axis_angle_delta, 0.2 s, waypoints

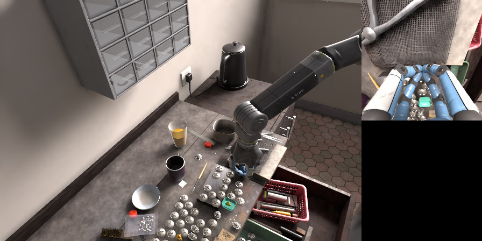R 246 -475 804, 0 0 -100, 71 71 0, 5, tips 0 -9 146, 10 2 146, 0 12 147, -11 1 147. Camera 744 -301 1515, -57 -49 -66, -58 81 -10

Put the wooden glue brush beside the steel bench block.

position: -1.1 -0.5 -0.2; rotation: 0.91 0.31 0.26 0.1; gripper: 0.5; thumb: 0.0 -0.2 0.1; index: 0.0 -0.1 0.0; middle: 0.0 -0.1 -0.1; ring: 0.1 0.0 0.0
